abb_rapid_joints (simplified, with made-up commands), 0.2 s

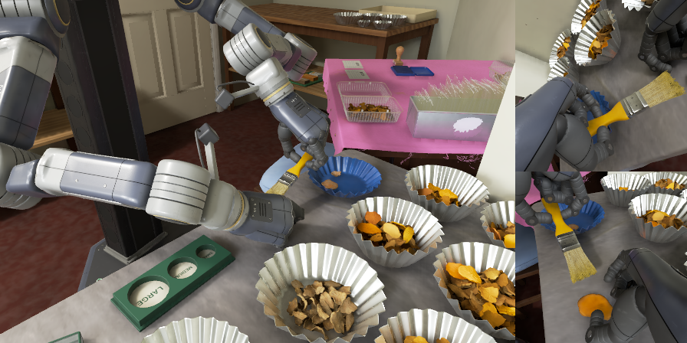R joints 48 48 -67 71 88 -71 -18, 512 -132 3, -35 47 -81, 80 60 0, 26, tips 15 18 106, 16 75 108, 6 43 74, -10 40 66, -21 39 60. L joints 8 61 -74 89 21 -95 55, 520 -6 61, 3 21 -98, -99 14 0, 4, tips 18 -33 106, 19 -59 108, 6 -45 62, -10 -43 56, -22 -42 51. Torso joints 420. Base. Camera 787 -550 405, -49 71 -51, 83 56 -2
T_ROB_R: MoveAbsJ [48.3,47.6,-67.1,71.3,88.0,-71.2,-18.2], v10, fine, tool0;
T_ROB_R: g_MoveTo 26.1;
T_ROB_R: Set_thumb [14.9,18.4,106.4];
T_ROB_R: Set_index [16.1,75.5,107.9];
T_ROB_R: Set_middle [6.5,43.5,74.1];
T_ROB_R: Set_ring [-9.7,39.8,66.3];
T_ROB_R: Set_little [-20.9,38.9,59.5];
T_ROB_L: MoveAbsJ [7.7,60.8,-74.3,88.8,21.0,-94.8,55.3], v10, fine, tool0;
T_ROB_L: g_MoveTo 3.7;
T_ROB_L: Set_thumb [18.2,-33.4,106.1];
T_ROB_L: Set_index [18.8,-58.9,107.6];
T_ROB_L: Set_middle [6.3,-45.4,62.4];
T_ROB_L: Set_ring [-9.9,-43.0,55.6];
T_ROB_L: Set_little [-22.0,-42.1,50.6];
Set_torso [420.4];
Set_base [0.0,0.0,0.0];

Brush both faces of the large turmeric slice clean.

T_ROB_R: MoveAbsJ [49.6,48.1,-68.0,75.3,85.3,-70.8,-16.6], v80, fine, tool0;
T_ROB_R: g_MoveTo 26.4;
T_ROB_R: Set_thumb [14.9,17.4,106.4];
T_ROB_R: Set_index [16.0,75.5,107.9];
T_ROB_R: Set_middle [6.5,43.2,73.7];
T_ROB_R: Set_little [-21.4,39.1,58.9];
T_ROB_L: MoveAbsJ [11.1,59.5,-72.9,92.3,21.6,-94.7,55.8], v80, fine, tool0;
T_ROB_L: g_MoveTo 0.0;
T_ROB_L: Set_thumb [18.4,-39.0,103.7];
T_ROB_L: Set_index [19.5,-52.3,104.7];
T_ROB_L: Set_middle [6.4,-44.6,63.1];
T_ROB_L: Set_ring [-10.1,-43.3,55.5];
T_ROB_L: Set_little [-21.3,-41.2,51.2];
